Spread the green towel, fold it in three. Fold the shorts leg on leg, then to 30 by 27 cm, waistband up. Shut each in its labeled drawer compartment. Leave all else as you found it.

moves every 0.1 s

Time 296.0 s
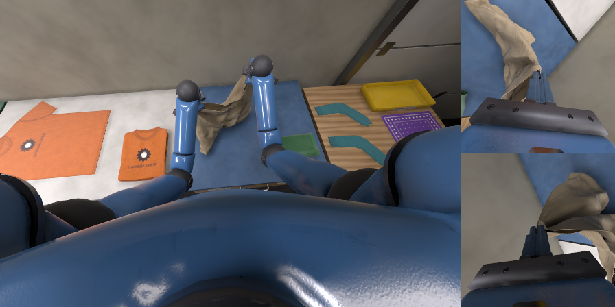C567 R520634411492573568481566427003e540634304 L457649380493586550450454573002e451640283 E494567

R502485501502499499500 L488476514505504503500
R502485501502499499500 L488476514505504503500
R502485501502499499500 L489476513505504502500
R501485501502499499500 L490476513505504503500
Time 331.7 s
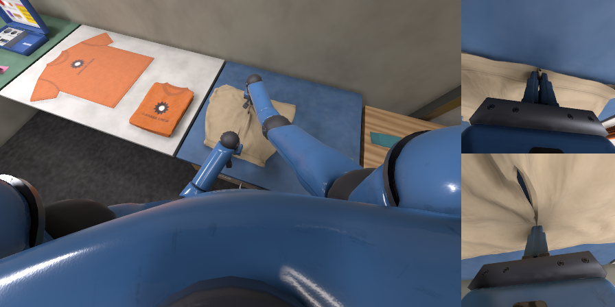C567 R532691418510595530405500532000e539616324 L502691334508597522405500532008e454648257 E494567

R500502499
L500502500
R500503500
hold
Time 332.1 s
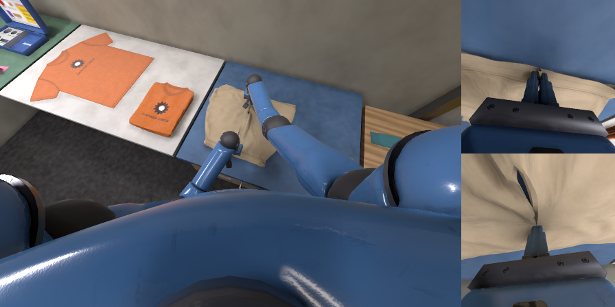C567 R532691418510595530405500532000e539616324 L502691334508597521405500532008e454648257 E494567

L500503500
hold
hold
hold
L500502500
hold
hold
L500503500
hold
hold
hold
L500502500
hold
hold
L500503500
hold
hold
hold
L500502500
hold
hold
L500503500
hold
hold
hold
L500502500
hold
hold
hold
L500503500
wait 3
R500499500
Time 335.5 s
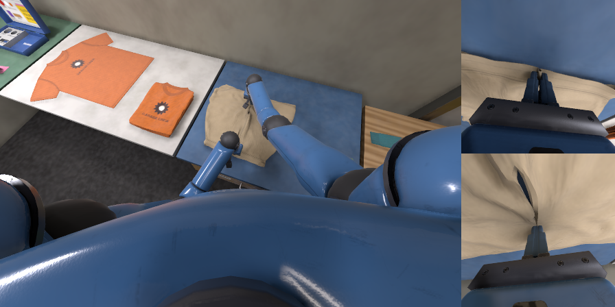C567 R532691418510595530405500532000e539616325 L502691334508597522405500532008e454648257 E494567

R500498500499500500500
R500495499498500500500
R500491498498500501500
R499489498498500501500
